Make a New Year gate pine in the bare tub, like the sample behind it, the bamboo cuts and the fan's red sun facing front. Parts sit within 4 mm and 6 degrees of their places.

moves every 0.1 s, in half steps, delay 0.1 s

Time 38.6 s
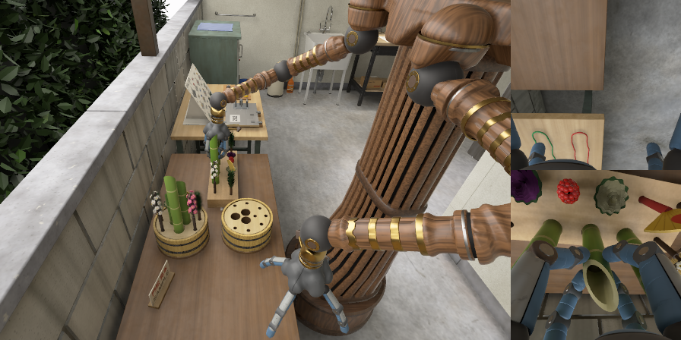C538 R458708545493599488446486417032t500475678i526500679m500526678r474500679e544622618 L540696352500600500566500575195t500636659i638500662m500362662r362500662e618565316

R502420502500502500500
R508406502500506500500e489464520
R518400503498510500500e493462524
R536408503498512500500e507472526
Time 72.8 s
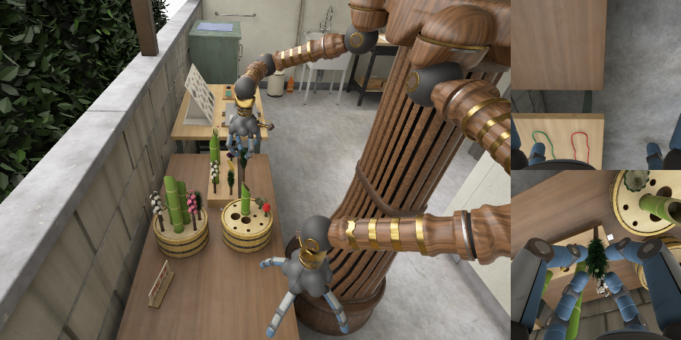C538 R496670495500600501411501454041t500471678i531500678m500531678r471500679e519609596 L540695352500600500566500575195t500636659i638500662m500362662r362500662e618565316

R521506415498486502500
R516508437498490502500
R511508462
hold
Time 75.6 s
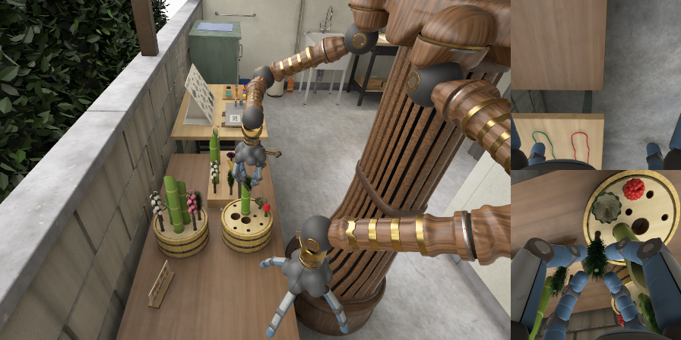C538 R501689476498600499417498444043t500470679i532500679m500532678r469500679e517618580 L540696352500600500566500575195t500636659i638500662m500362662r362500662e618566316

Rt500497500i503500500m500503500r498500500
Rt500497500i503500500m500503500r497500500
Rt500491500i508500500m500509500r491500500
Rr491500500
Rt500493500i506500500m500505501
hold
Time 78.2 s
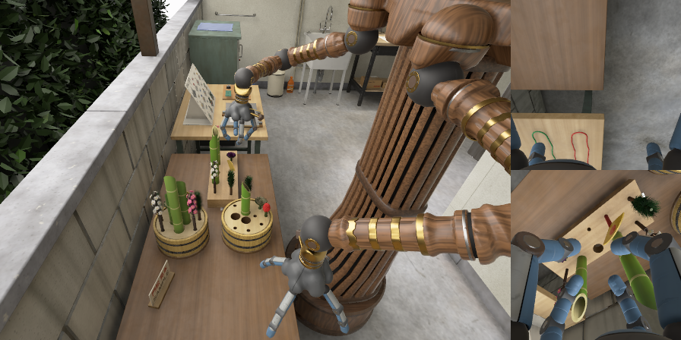C538 R486675537490600498402490483063t500459679i541500679m500541679r459500679e544610627 L540695352500600500566500575195t500636659i638500662m500362662r362500662e618565316

R477498601500520504500e553492542
R479498601500518504500e551488538
R479500597502516504500
R479506591502514504500
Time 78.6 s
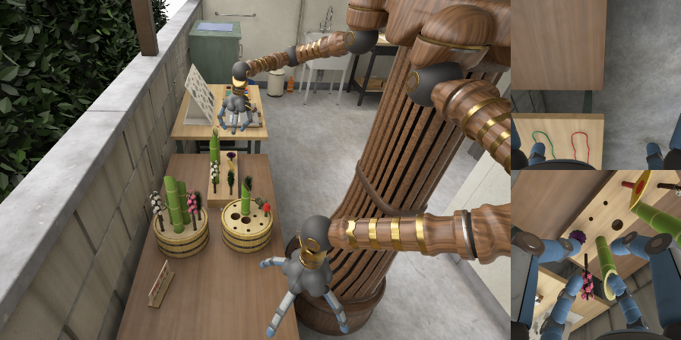C538 R480675560488599499401488498063t500459679i541500679m500541679r459500679e557608637 L540695352500600500566500575195t500636659i638500662m500362662r362500662e618566316

R483520573500512502500
R490544548500508502500
R497568522e514526492
R502588508502502500500e508534486
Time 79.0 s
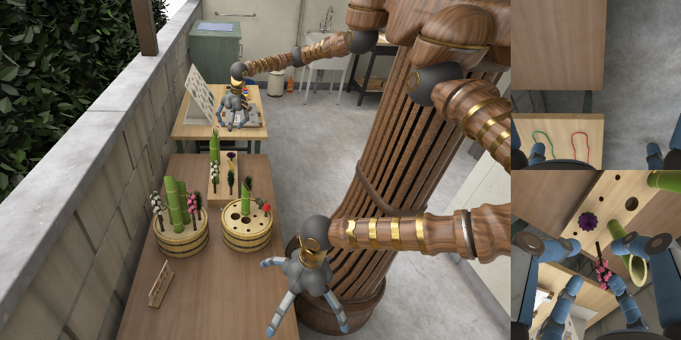C538 R477682573486599500401486505063t500459679i541500679m500541679r459500679e566610641 L540695352500600500566500575195t500636659i638500662m500362662r362500662e618566316

R502600502e507542480
R502604498e507546476
R502602498e507544474
R502602500e507542474
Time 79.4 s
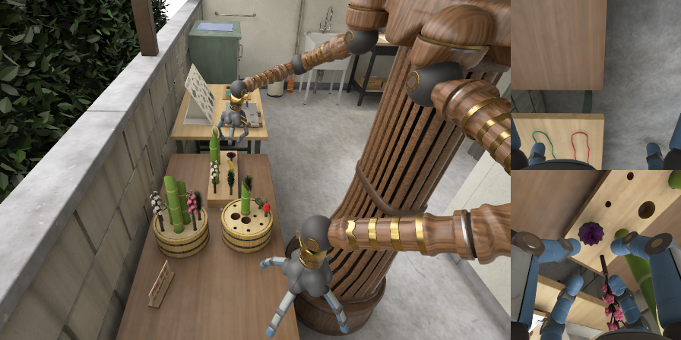C538 R477701574487599501401487506063t500459679i541500679m500541679r459500679e568619637 L540695352500600500566500575195t500636659i638500662m500362662r362500662e618566316

R504596500e505540474
R504586500e503536476
R502570500e501528478
R502554500e501522482
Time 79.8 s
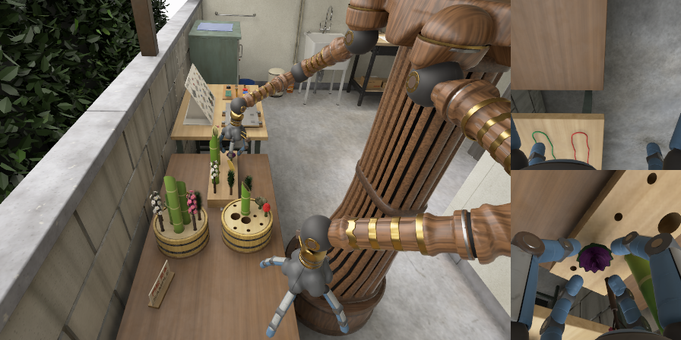C538 R477725574487599501401487506063t500459679i541500679m500541679r459500679e569627631 L540695352500600500566500575195t500636659i638500662m500362662r362500662e618566316

R502534500
hold
hold
hold
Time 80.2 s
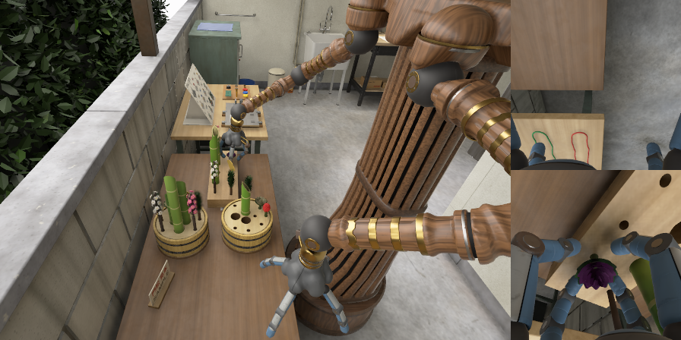C538 R477731573487599501401487506063t500459679i541500679m500541679r459500679e569631629 L540695352500600500566500575195t500636659i638500662m500362662r362500662e618566316

hold
Rt500505500i495500500m500494500r506500500
hold
Rt500505500m500494500
Rt500505500i495500500m500494500r506500500
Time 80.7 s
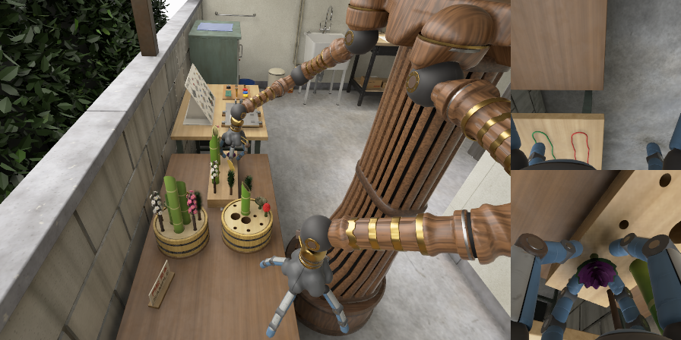C538 R477731574486599501401486506055t500462679i538500679m500537679r462500679e569631629 L540695352500600500566500575195t500636659i638500662m500362662r362500662e618566316

Rt500505500i495500500m500494500r506500500
Rt500505500m500494500r506500500
Rt500505500i495500500m500494499r506500499
Rt500505500i495500500m500494499r506500499
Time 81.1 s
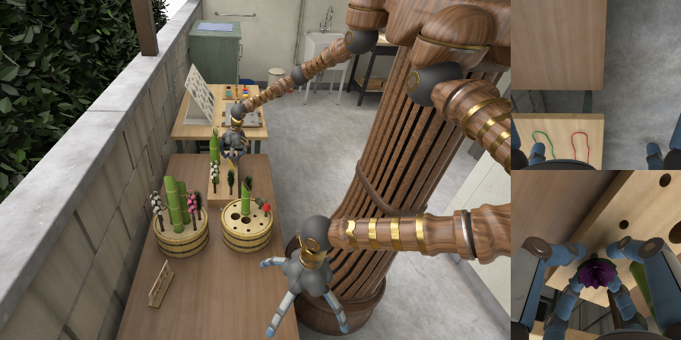C538 R477731574486599501401486506042t500469679i532500679m500530679r470500679e569631629 L540695352500600500566500575195t500636659i638500662m500362662r362500662e618566316

Rt500505500i495500500m500494500r506500500
Rt500505500i495500500m500495500r505500500
Rt500505500i495500500m501500500r505500500
Rt500505500i495500500m500501499r506500500
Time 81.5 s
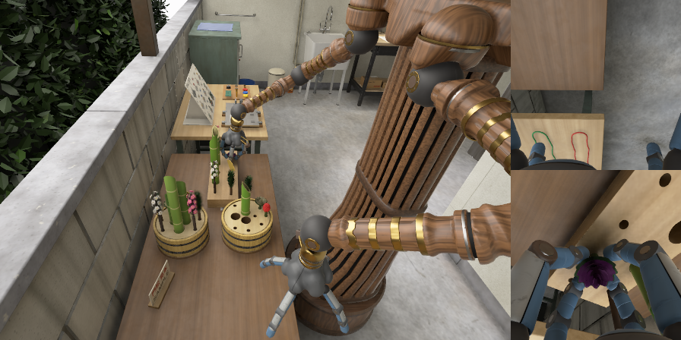C538 R477731574486599501401486506032t500474679i528500679m500525679r475500679e569631629 L540695352500600500566500575195t500636659i638500662m500362662r362500662e618566316

Rt500499500i495500500r505500500
Ri495500500r506500500
Ri494500500r506500500
Ri494500499r506500499
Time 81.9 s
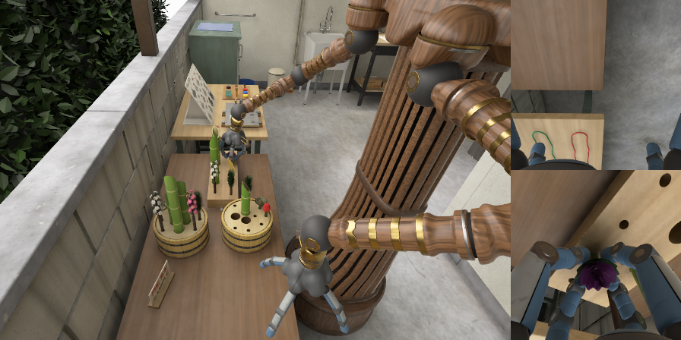C538 R477731574486599501401486506031t500475679i523500679m500526679r480500679e569631629 L540695352500600500566500575195t500636659i638500662m500362662r362500662e618566316

Ri494500499r507500499
Ri494500499r507500499
Ri495500500
Rt500504499i496500498m500497499r504500498
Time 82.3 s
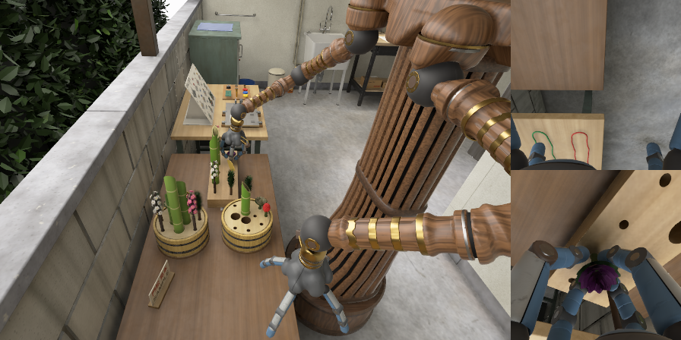C538 R477731574486599501401486506032t500474679i517500679m500526679r487500680e569631629 L540695352500600500566500575195t500636659i638500662m500362662r362500662e618566316

Rt500508496i490500493m500490495r511500492
Rt500512494i484500489m500484492r517500488
Rt500510495i484500490m500485493r517500489
Rm500491495
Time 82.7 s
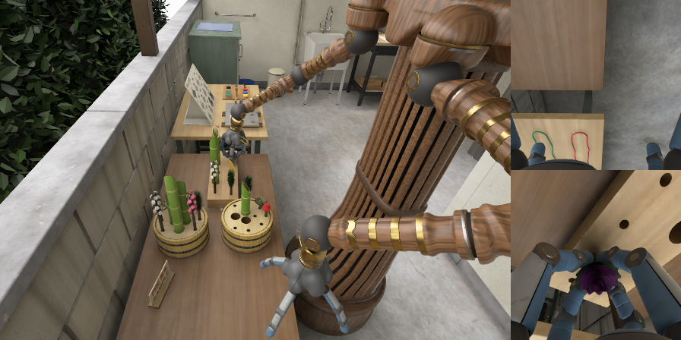C538 R477731574486599501401486506014t500483675i515499677m500516674r489500678e569631629 L540695352500600500566500575195t500636659i638500662m500362662r362500662e618566316

Rt500503498m500494497
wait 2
Rm500495497r516500490
R502488500
R502470500t500503499
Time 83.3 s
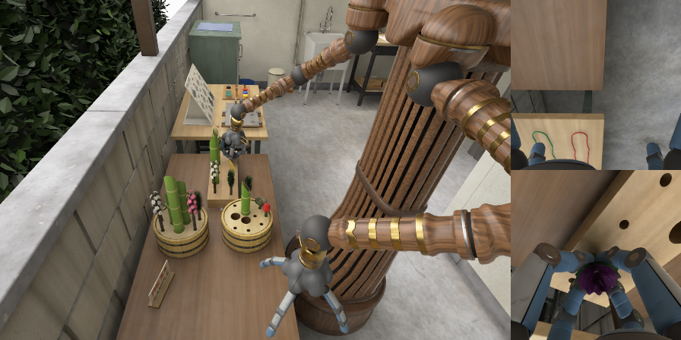C538 R477731574487599501401487506012t500484674i515499677m500515674r489500678e569631629 L540695352500600500566500575195t500636659i638500662m500362662r362500662e618566316

R502444500i484501491
R502418500e495468522
R502402498500506500500e493464524
R506396492500510500500i484500491e491466520
